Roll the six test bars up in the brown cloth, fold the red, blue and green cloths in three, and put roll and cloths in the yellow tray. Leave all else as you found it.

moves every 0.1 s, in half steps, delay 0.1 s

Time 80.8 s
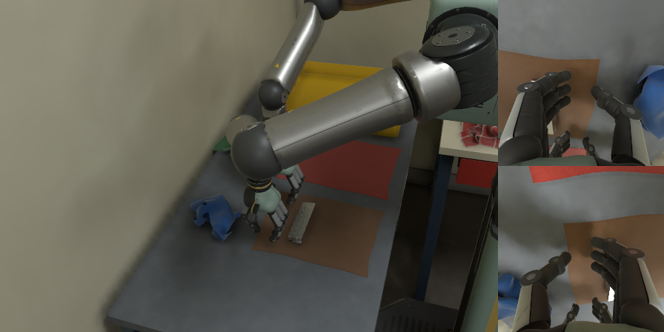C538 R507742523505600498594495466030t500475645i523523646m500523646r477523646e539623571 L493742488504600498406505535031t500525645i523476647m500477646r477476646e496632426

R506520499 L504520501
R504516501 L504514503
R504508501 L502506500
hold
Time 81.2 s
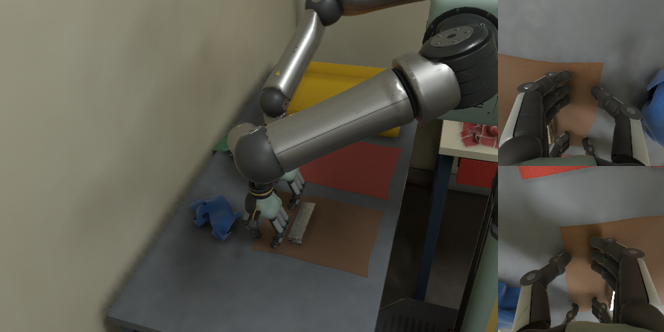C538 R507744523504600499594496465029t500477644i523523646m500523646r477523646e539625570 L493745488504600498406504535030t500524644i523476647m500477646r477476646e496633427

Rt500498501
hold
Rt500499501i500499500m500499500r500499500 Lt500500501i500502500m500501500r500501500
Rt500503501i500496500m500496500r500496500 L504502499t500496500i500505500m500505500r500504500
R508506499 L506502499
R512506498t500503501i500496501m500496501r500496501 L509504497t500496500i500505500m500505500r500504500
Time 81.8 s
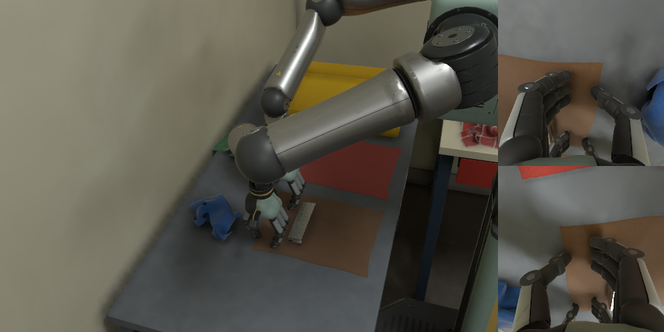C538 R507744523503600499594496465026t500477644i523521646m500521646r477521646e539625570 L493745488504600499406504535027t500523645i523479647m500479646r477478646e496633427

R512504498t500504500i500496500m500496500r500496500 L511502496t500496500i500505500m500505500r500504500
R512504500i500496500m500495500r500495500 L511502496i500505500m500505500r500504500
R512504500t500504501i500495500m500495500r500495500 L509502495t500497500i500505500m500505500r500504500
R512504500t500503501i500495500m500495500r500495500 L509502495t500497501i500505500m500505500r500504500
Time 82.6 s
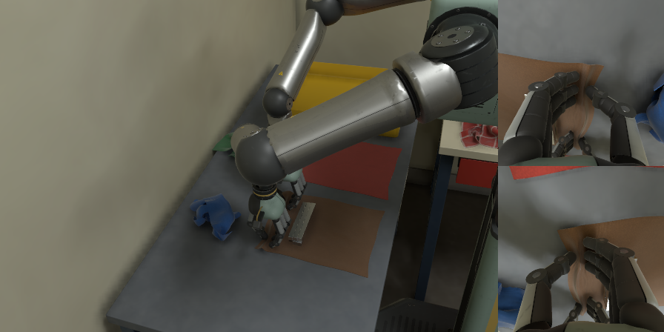C538 R509744522504600498594496466006t500486645i523510647m500510647r477510647e539625571 L496745487504600499406504535007t500515645i523491647m500491647r477488646e497634425

R510504500t500504500i500495500m500495500r500495500 L509502495t500496500i500505500m500505500r500504500
Rt500504501i500495500m500495500r500495500 Lt500496501i500505500m500505500r500504501
R508502501i500495500m500495500r500495500 Li500505500m500505500r500504500
Rt500499501i500495500m500494500r500494500 Lt500496501i500505500m500506500r500505500
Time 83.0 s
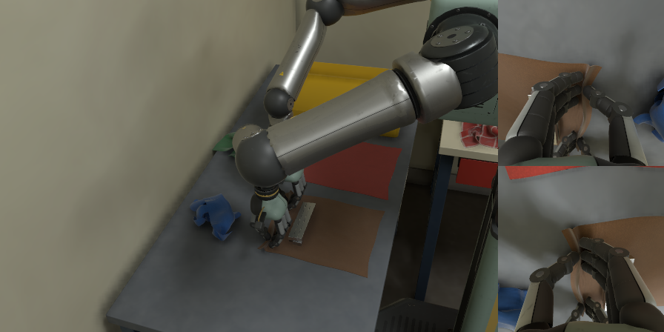C538 R510744522504600498594496466000t500489645i523505647m500507648r477505647e539625571 L497745487504600499406504535000t500511645i523496647m500494648r477492647e497634425

Rt500504498i500498499m500496498r500498499 L504504499t500500499r500506500
Rt500513494i500494497m500491496r500494497 Lm500503499
Rt500521490i500491495m500487494r500491495 Lt500500499r500505500
Rt500523488i500490495m500485493r500491495 Lt500490497i500504498m500507497r500503498
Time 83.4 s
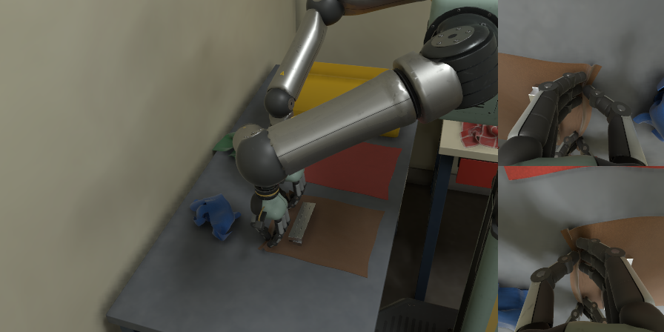C538 R510744522504600498594496466000t500490645i523499645m500507648r477499645e539625571 L497745487504600498406504535000t500513645i523499647m500495648r477498647e497634425

Rt500522489i500493497 Lt500482493i500508496m500511495r500506496
Rr500495498 Lt500477488i500510494m500515493r500508494
Lt500478489r500507496
Li500504498r500505497
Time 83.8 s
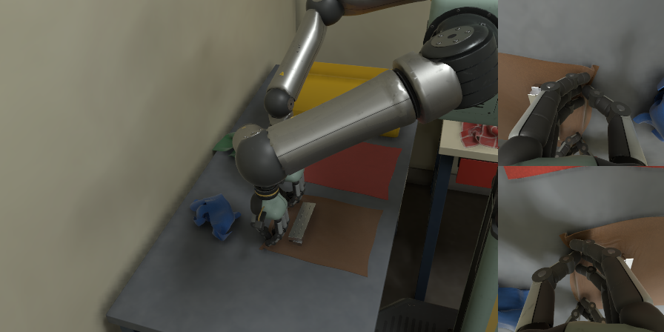C538 R510744522504600498594495466000t500491645i523493642m500508648r477496643e539625571 L497745487504600499406504535000t500510645i523507643m500494648r477502644e497634425

R504504503
hold
R506502503500500502500 L505502497
R508496501501500504500 L507496495501498504500
R510488502505500509500e497484508 L509488493504498511500
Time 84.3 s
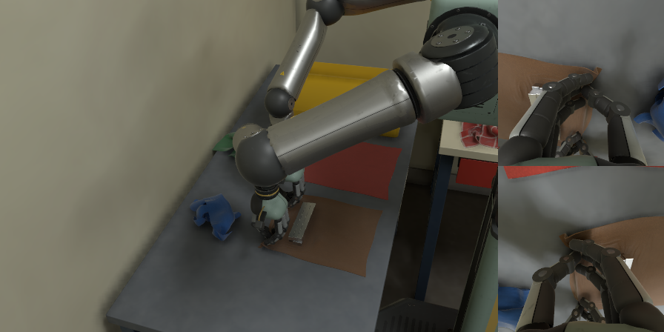C538 R511744522503600498594497466000t500492645i523493642m500509648r477496644e540625572 L497744487503600499406503534000t500508644i523508642m500493648r477502643e497634425

R510478500508500515500 L512480492506500515500e496488477
R514474498507500519500 L514476492507500519500
R519476497507502521500 L516476491507500521500
R525480496508502522500 L522480492507500521500
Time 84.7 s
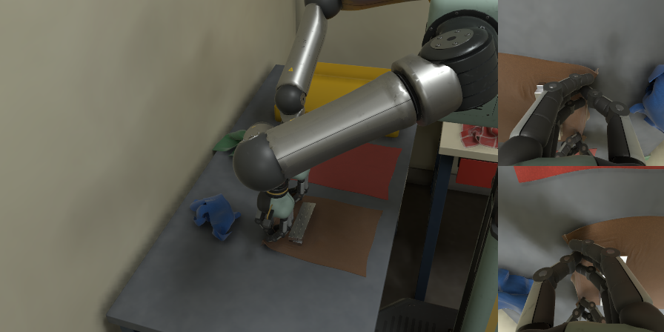C538 R513740521490599503593511466000t500492645i523492642m500509648r477496644e539621574 L499740486490599504407489534000t500508644i523509642m500493648r477502644e496632419

R525482496510500522500 L522482490508500524500
R523486496510500522500 L522486490508500524500
R523492496510502524500 L522490490508498524500
R525494496510502524500 L522494490508498524500
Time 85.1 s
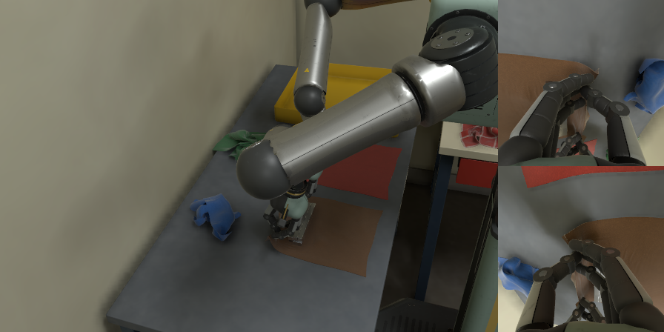C538 R517737519471595511589531467000t500492644i523492642m500509648r477496644e538622572 L504737484472595511410470533000t500508644i523509642m500493648r477502644e498633414

R525496496510500524500 L522494490510500526500
R523498496510500524500 L522496490510500526500
R523502498510500524500 L522500492508500526500e503506492
R518502499508500522500 L519502493508500524500
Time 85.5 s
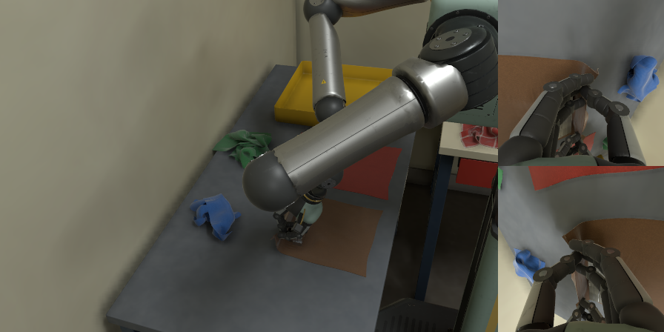C538 R521736518455588517583548470000t500493644i523492642m500509648r477496644e537626564 L508737483455588517418452530000t500508644i523509642m500493648r477502644e500636411

R516502499507500517500 L513502494507500519500
R512502500504502513500 L507500495504498511500
L505498497
L503498496500500502500
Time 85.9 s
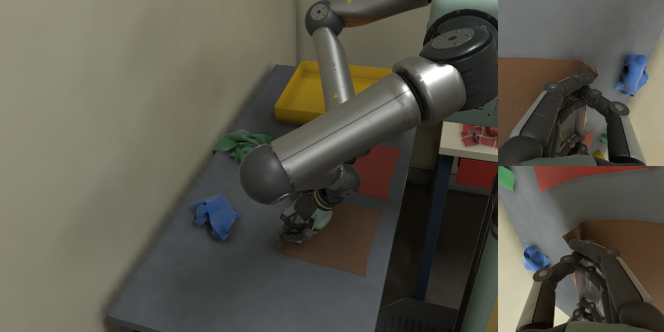C538 R522736517449584518579555471000t500493644i523492642m500509648r477496644e538631559 L509737483449584519421446528000t500507644i523509642m500493649r477502644e498634414

hold
L500498498
hold
R503500505500500498500 L502498498
R508500503499500494500 L506500499497500493500
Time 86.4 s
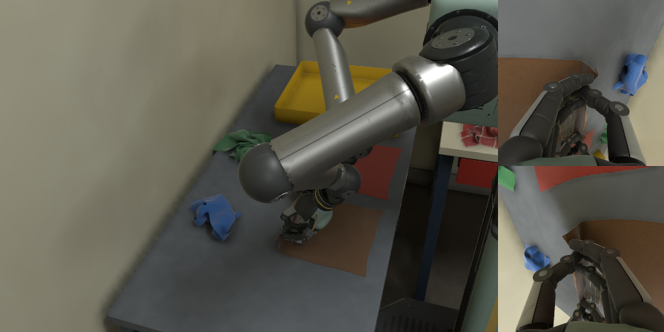C538 R522736517449584519579555471000t500493644i523492642m500509648r477496644e538631559 L509737482449584519421445529000t500507644i523509642m500493649r477502644e498633414

R510500502496500489500 L507500497496500489500
R510500500494500487500 L507500493496498487500
R510500500494500487500 L507500495494498487500e518526475
R510500500496500487500 L507502495494500487500
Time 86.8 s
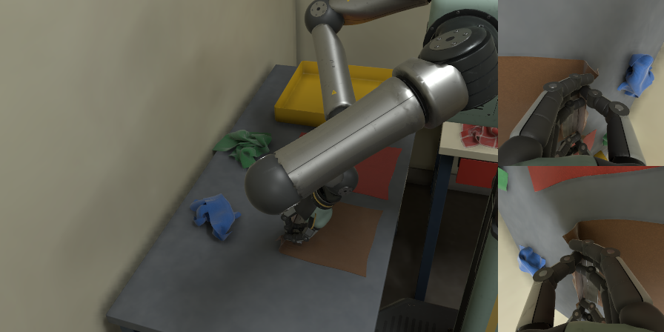C538 R524737517456588516583547470000t500493644i523492642m500509648r477496644e538628563 L511737482457589516417454530000t500507644i523509642m500493649r477502644e502639409

R508500501496500487500 L507500495494500489500
R506500501
hold
hold
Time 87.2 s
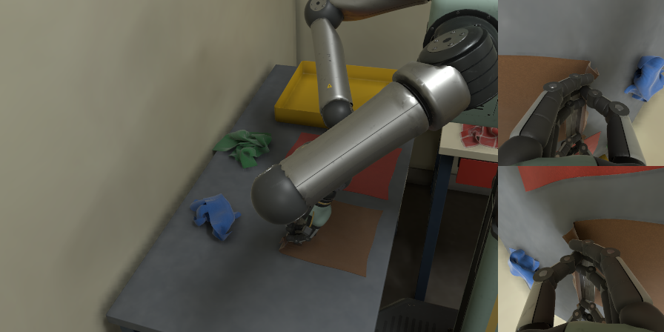C538 R525737516461591514586541469000t500493644i523492642m500509648r477496644e538627565 L512738482462591514414459531000t500507644i523509642m500493649r477502644e503640408

hold
R506500503497502491500 L505500497497500493500
R508500501494502485500 L507500497494500485500
R508500501493500483500e501482520 L507500497493500483500
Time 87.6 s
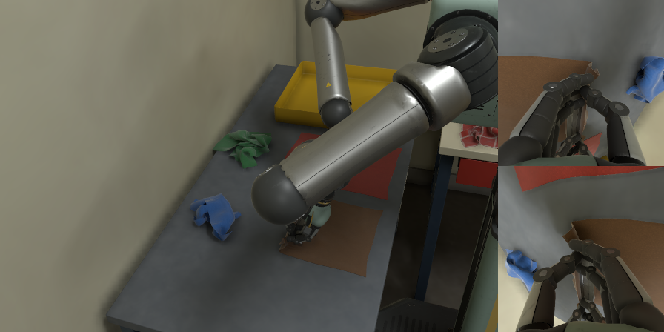C538 R526737516468594512588535468000t500493644i523492642m500509648r477496644e538626567 L512738481468594512412466532000t500507644i523509642m500493649r477502644e503640409

R508500501493500483500e503484521 L507500495493500483500e499500504
R510500502493500481500 L507500495493498483500
R510500502495500483500 L507500495493498483500
R508500501496500489500 L505500495
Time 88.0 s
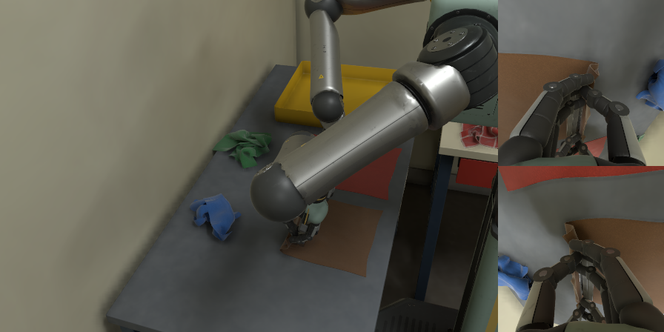C538 R527737516478597508591523467000t500493644i523492642m500509648r477496644e539624571 L514738481479597508409477533000t500507644i523509642m500493649r477502644e502640410

hold
L503500496
hold
hold
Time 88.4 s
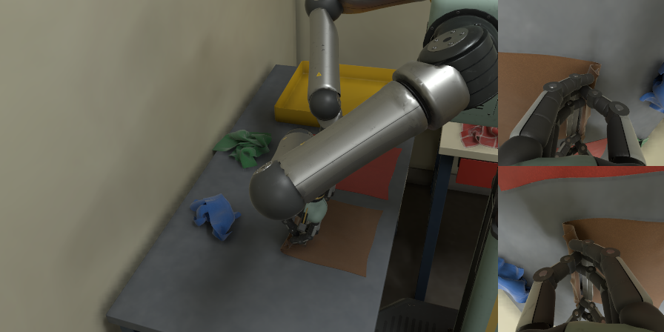C538 R527737515480598507592521467000t500493644i523492642m500509648r477496644e539624571 L514738481480598508408478533000t500507644i523509642m500493649r477502644e502640410

hold
hold
hold
hold
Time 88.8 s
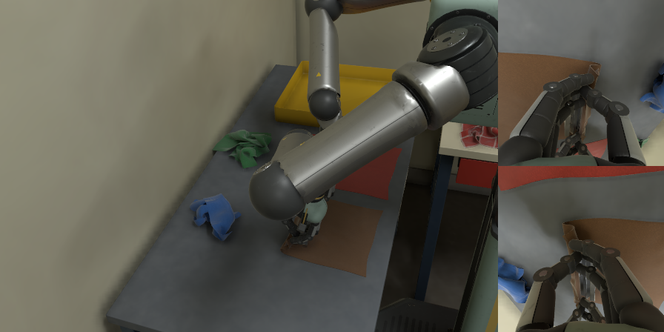C538 R527738515480598507592521467000t500493644i523492642m500509648r477496644e539624571 L514738481480598508408479533000t500507644i523509642m500493649r477502644e502640410

R506498503496500489500t500517490i500502500m500484493r500497498 L505496497496500489500t500484491i500498501m500516493r500503499
R510496502493500479500t500503496i500515504m500497497r500510501 L509494495491500480500t500498497i500485504m500502497r500490502
R506494503494500485500t500483500i500530505m500515499r500528503 L505494497492500485500t500517500i500471505m500485498r500477503
R504494503497500493500t500473501i500533505m500522499r500533503 L502496498t500527501i500461504m500480498r500473502
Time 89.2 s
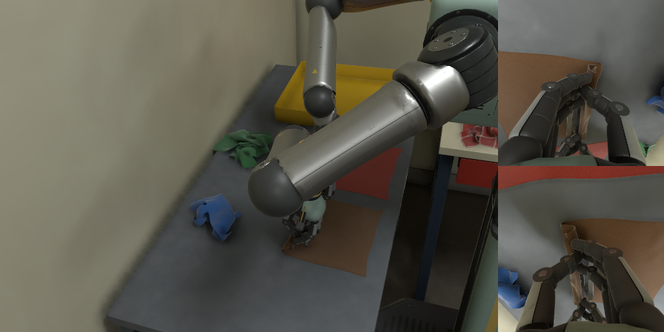C538 R528737516489599504593511466009t500488643i523510646m500514647r477511646e539623574 L515738480490599503407489534008t500513643i523492646m500487647r477489646e501639412

R504486499497500493500t500472502i500524502m500524500r500527502 L504486501499500494500t500528502m500480499r500478501
R504476499496500489500t500482501i500518500m500515499r500517500 L504474501498500489500t500518501m500484500r500483500
R504466499496500489500m500506500r500508500 L504466499496500489500t500508500e484470511
R504460499497500491500t500497500i500506500m500502500 L506462499495500491500e477458516
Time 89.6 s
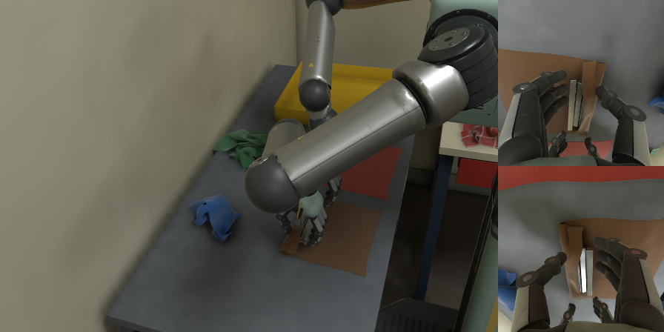C538 R529733515495600501594505466049t500466645i523531647m500533647r477532647e539620576 L515733480496600502406495534047t500534645i523468647m500469647r477470647e499635413

R506458499497500491500r500501500 L506458499495500493500e477454516
R508462499 L508460499497500493500e482456513
R506474499 L506474499e488468508
L504490499
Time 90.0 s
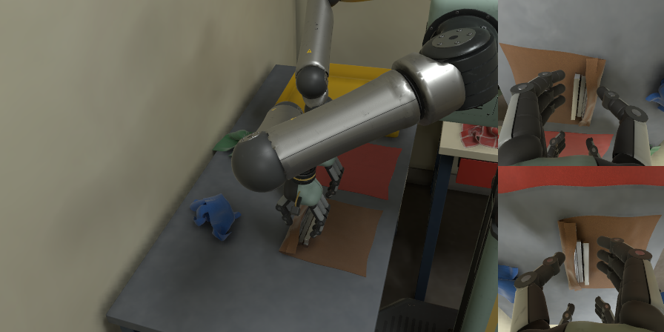C538 R530725515499600500594501466050t500465645i523533647m500533647r477533647e539615577 L516726479500600500406500534049t500534645i523467647m500467647r477467646e496626415

hold
hold
hold
hold
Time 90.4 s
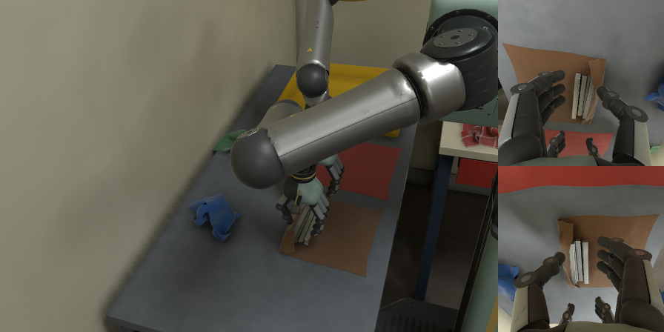C538 R530725515499600500594501466050t500465645i523533647m500533647r477533647e539615577 L516726479500600500406500534049t500535645i523467647m500467647r477467646e495626415

R505506507497500493500 L501506496499500496500
R506514513496500489500 L497514491496500489500
R505522521492500485500 L494522485493500483500
R506530525492500478500 L491530482492500478500
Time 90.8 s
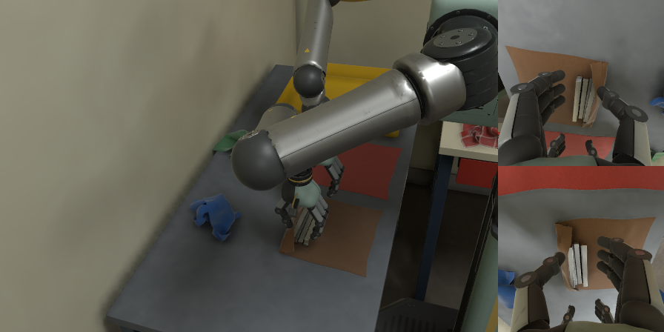C538 R531728517507600497594493466050t500465645i523533647m500533647r477533647e541617580 L516729477507600497406508534049t500535645i523467647m500467647r477467646e496627414

R507534530492500476500 L490534478492500478500
R508534526492500478500 L491534480493500479500
R505538517494500487500 L496536485494500485500
R503540509 L499538494
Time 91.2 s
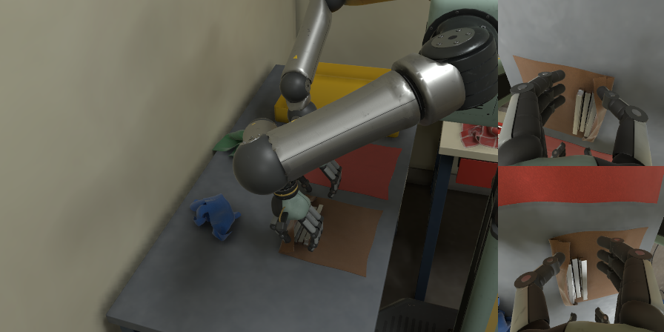C538 R532737522522597492591476467050t500465645i523533647m500533647r477533647e543622582 L514738473523597492409524533050t500535645i523467647m500467647r477467646e497630415

R502532502 L502532500
R502522500500500500500 L502522502
R502512500 L502510500
hold
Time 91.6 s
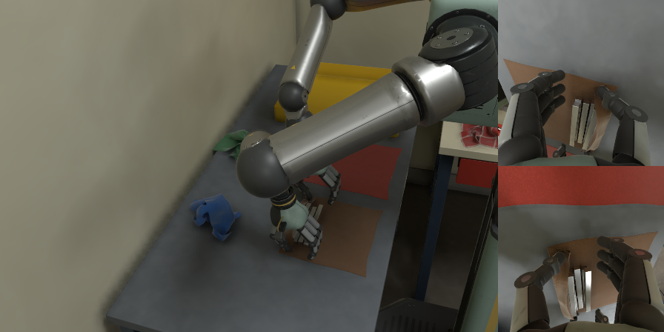C538 R532742522523597491591476467050t500466645i523533647m500533647r477533647e543626580 L514742473522597492409524534049t500534645i523467647m500467647r477467646e497633417

hold
hold
R495500505t500499500 L491500503
R486500508 L483500505
R482500511 L481500507t500501500
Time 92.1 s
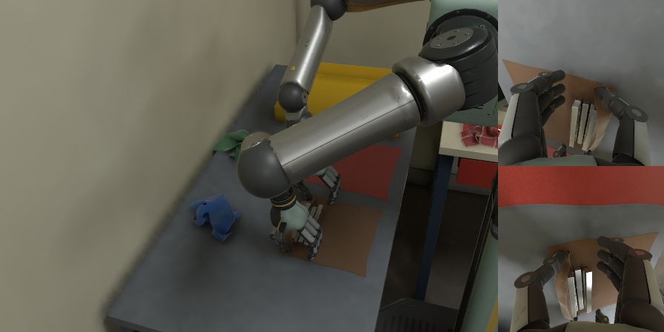C538 R530742523522597491591476467049t500466645i523533647m500533647r477533647e543626580 L512742473522597492409524533049t500534645i523467647m500467647r477467646e497633417

R480500511t500498500 L481500507
R482502511 L479500507
R482502509 L479500507t500503501
R482502509 L481502507
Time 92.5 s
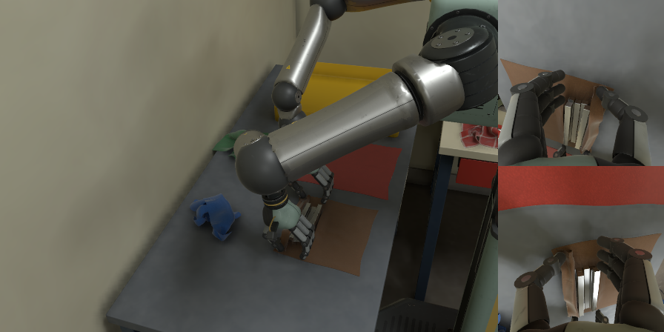C538 R527742525523597491591476467048t500467644i523533647m500533647r477533647e542626579 L508743474522597492409524533048t500533644i523467647m500467647r477467646e497632419

R482502509t500496501 L483502507
L489502504t500504501
R497502504t500495501 Lt500505501
hold
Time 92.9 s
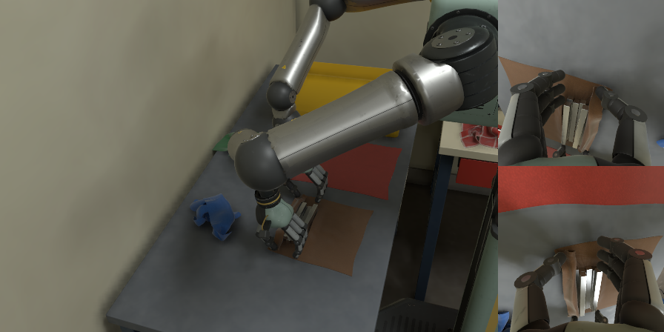C538 R523742526522597491591476467048t500467644i523533647m500533647r477533647e542625579 L504743476522597492409524533047t500532645i523467647m500467647r477467646e496632421

Rt500495501 Lt500506501
Rt500494501
R502500502t500499501i500498500m500498500r500498500 L502500498t500502501i500502500m500502500r500502500
R502492502t500502500r500498499 L502492500500500498500t500498500m500501500r500501500
R500480502498502498500t500506499i500496499m500496499r500496499 L500480500499500496500t500494499i500504499m500503500r500503500
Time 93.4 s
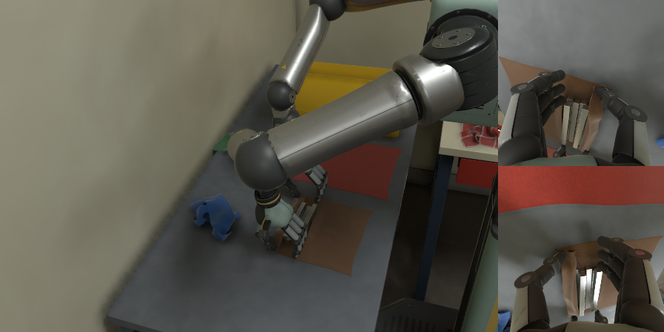C538 R523742526522597492591476467048t500467645i523532647m500532647r477532647e542625579 L504742476522597492409524534047t500533645i523468647m500468647r477468646e496632420

R496466499495502495500t500501500i500499500m500499500r500499500e493476503 L499466504499498492500t500499500i500501500m500501500r500501500
R492458497493500491500m500499500e494474499 L496460511500498490500m500501500r500501500
R479466490490500486500e489488482 L490468523499498484500e487476538
R466480484487502484500 L484480536500498478500e485476566
